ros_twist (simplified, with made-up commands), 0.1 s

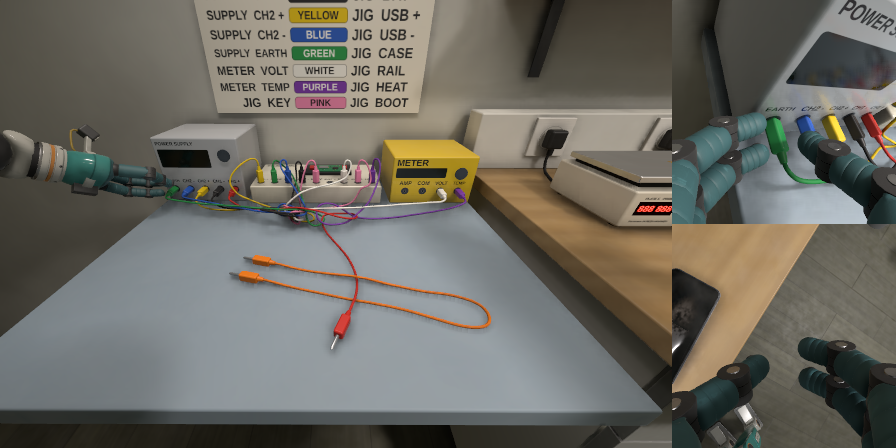R 451 -420 232, 14 -31 -94, -51 -84 20, 19, tips 0 -19 146, 12 18 147, -12 17 147. L 515 579 51, 83 -22 -51, 2 -90 43, 20, tips 0 18 145, 12 -20 148, -12 -17 147. Base. Head 24 31. Camera 191 37 267, 78 35 -52, 41 -91 0

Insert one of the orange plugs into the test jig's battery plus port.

right_twist: {linear: {x: 0.000, y: 0.000, z: 0.000}, angular: {x: 0.00, y: 0.00, z: 0.00}}
right_gripper: {position: 0.019}
right_thumb: {thumb_x: 0.000, thumb_y: 0.000, thumb_z: 0.000}
right_index: {index_x: 0.000, index_y: 0.000, index_z: 0.000}
right_middle: {middle_x: 0.000, middle_y: 0.000, middle_z: 0.000}
left_twist: {linear: {x: -0.048, y: -0.048, z: 0.057}, angular: {x: 0.11, y: 0.75, z: 0.21}}
left_gripper: {position: 0.022}
left_thumb: {thumb_x: 0.000, thumb_y: 0.000, thumb_z: 0.000}
left_index: {index_x: 0.000, index_y: 0.019, index_z: -0.008}
left_middle: {middle_x: 0.000, middle_y: 0.000, middle_z: 0.000}
cmd_vel: {linear: {x: 0.000, y: 0.000}, angular: {z: 0.00}}
head: {pan: 0.00, tilt: 0.00}
